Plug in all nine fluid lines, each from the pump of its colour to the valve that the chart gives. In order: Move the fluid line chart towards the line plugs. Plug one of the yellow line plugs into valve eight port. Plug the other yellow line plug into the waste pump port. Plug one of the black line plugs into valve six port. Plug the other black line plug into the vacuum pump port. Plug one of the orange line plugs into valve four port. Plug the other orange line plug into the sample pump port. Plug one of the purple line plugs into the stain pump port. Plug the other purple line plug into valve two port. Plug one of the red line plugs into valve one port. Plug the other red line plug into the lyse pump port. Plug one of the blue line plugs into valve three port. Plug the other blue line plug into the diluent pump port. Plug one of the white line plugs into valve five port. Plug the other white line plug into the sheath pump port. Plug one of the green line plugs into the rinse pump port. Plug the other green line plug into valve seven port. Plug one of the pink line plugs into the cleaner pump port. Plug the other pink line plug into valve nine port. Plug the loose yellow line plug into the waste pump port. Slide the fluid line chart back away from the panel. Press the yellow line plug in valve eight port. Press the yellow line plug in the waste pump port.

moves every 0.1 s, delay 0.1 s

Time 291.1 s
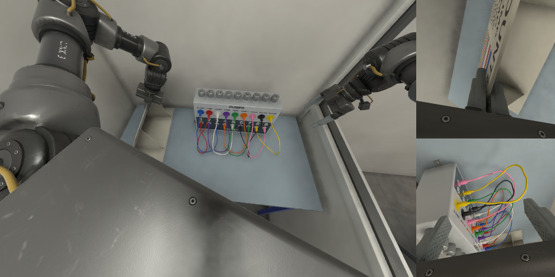C558 R608612351458591504490500401100e607537290 L418630382450587500587550498003e416529359 E528558

L498493472500490501500
L499496468500487501500e493497497
L500498465500484500500e493498497
L500499465500482500500
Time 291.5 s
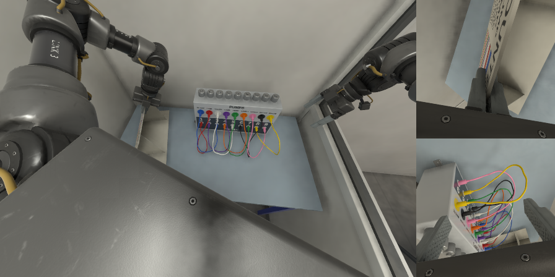C558 R608612352458591504490500401100e607537290 L418628371451587494586550512003e413527358 E528558

L502499468499481500500
L503499470499482501500
L505499472499482501500
L507499474500482501500
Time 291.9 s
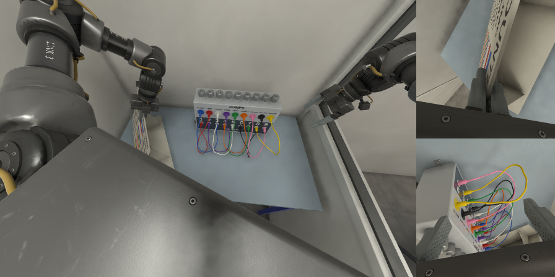C558 R608612352458591504490500401100e608537290 L418629358454587481580550533003e409528356 E528558

L509499475500481500500
L509499476500482500500
L511499477499482500500
L513499478499482501500
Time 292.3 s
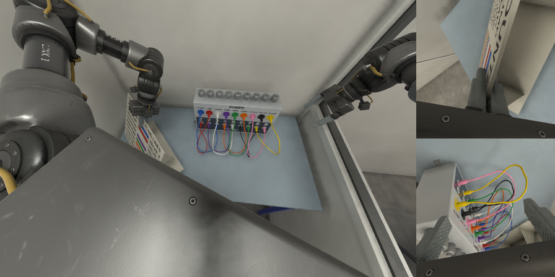C558 R608612352458590504490500401100e607537290 L422628349461587470569549552003e405530355 E528558

L516499478500482501500
L520499478500482500500e498501499
L523499477499482500500e499501500
L526499477499482500500e501502501
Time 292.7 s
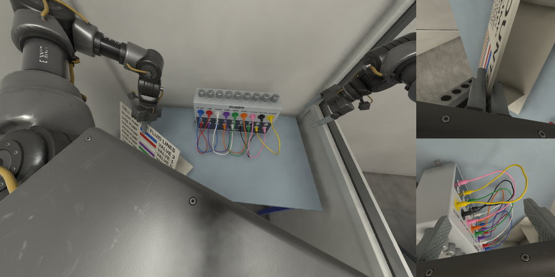C558 R608612351458591504490500401100e607537290 L428628340469587461554550568003e404531354 E528558

L529499477500483500500e503504502
L533499477500483500500e507505503
L538499478499485500500e512503507
L541499479499486500500e519505508
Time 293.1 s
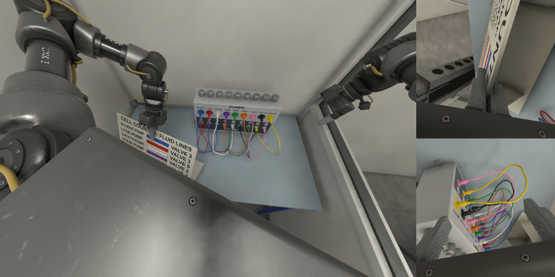C558 R608611352458591504490500401100e608537290 L440628331479587455535549579003e405532355 E528558

L543499481499488500500e521510509
L545499482500490500500e522514510
L548499482499491499500e530511510
L549499483499493499500
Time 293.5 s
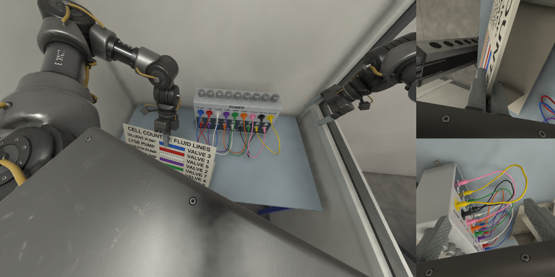C558 R608612352458591504490500401100e607537290 L457628324486587452522550584003e412536359 E528558

L551499484499494499500
L552499485500495500500
L553499486500496500500
L553499487500496499500
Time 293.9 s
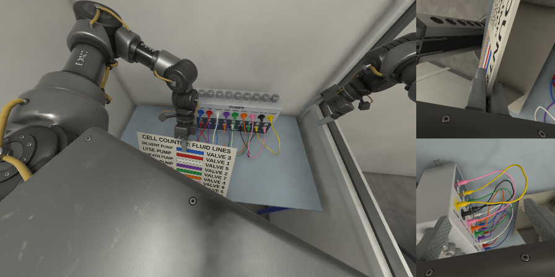C558 R608612352458591504490500401100e607537290 L477628318491587451515550585003e427538363 E528558

L550499488499497499500e545502503
L548499490499498499500
L544501492500499500500
L542502493500498500500
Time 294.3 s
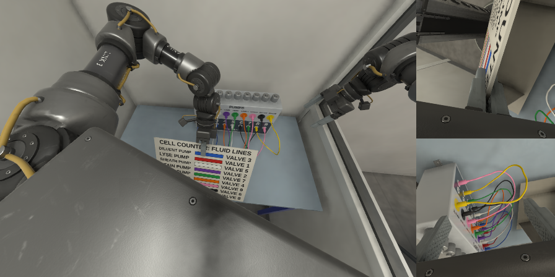C558 R608612352458591504490500401100e607537290 L496628313493587450512550586003e446540365 E528558

L538502495
L535502498
L532502501
L528502505
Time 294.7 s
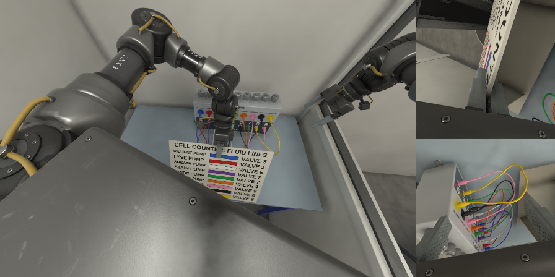C558 R608612352458591504490500401100e607537290 L511630312493587450510550586003e460542363 E528558

L524502509
L520502512
L511501509
L504500504
